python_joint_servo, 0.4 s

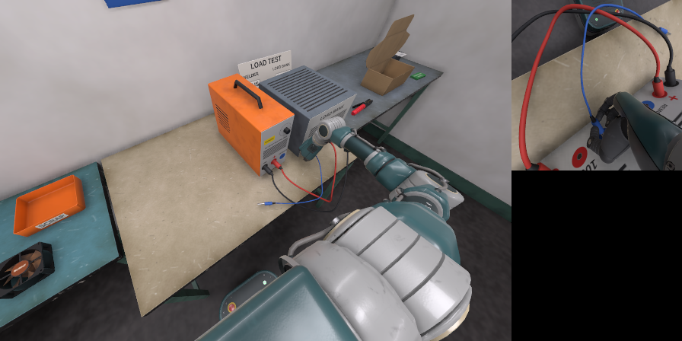R joints -8 63 4 85 66 -65 -120, 443 -559 55, 49 -55 -68, -11 74 -67, 4, tips 19 33 106, 19 59 107, 7 45 63, -10 43 56, -21 41 51. Torso joints 767. Base. Head -32 55. Camera 112 -45 678, 49 -30 -82, -53 -85 0
arm.servo_j([-0.138, 1.097, 0.064, 1.488, 1.147, -1.126, -2.101])
arm.gripper.move(0.004)
arm.move_thumb(0.019, 0.033, 0.106)
arm.move_index(0.019, 0.059, 0.107)
arm.move_middle(0.007, 0.045, 0.063)
arm.move_ring(-0.010, 0.043, 0.056)
arm.move_little(-0.021, 0.041, 0.051)
torso.move(0.767)
base.move(0.000, 0.000, 0.000)
head.move(-0.562, 0.954)

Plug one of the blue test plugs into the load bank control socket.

arm.servo_j([-0.136, 1.096, 0.063, 1.487, 1.147, -1.126, -2.101])
arm.gripper.move(0.009)
arm.move_thumb(0.019, 0.030, 0.106)
arm.move_index(0.018, 0.061, 0.107)
arm.move_middle(0.007, 0.044, 0.065)
arm.move_ring(-0.010, 0.042, 0.057)
arm.move_little(-0.021, 0.041, 0.053)
